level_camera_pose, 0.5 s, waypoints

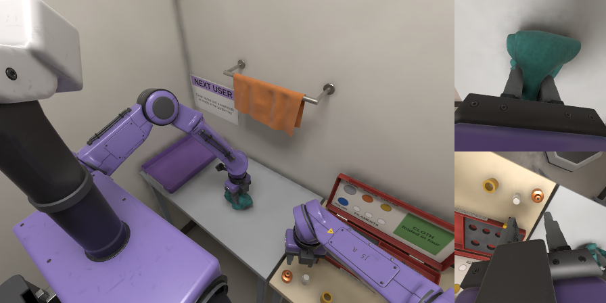R 157 686 280, 0 100 0, -99 0 15, 46. L -8 797 579, -1 100 0, 76 1 65, 25. Base. Camera 1638, -5 68 73, 100 7 0
R539671320500600500401500515046 L498699395499600500576501565025 B500500500

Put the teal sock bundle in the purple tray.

L488688412507600504565492576024
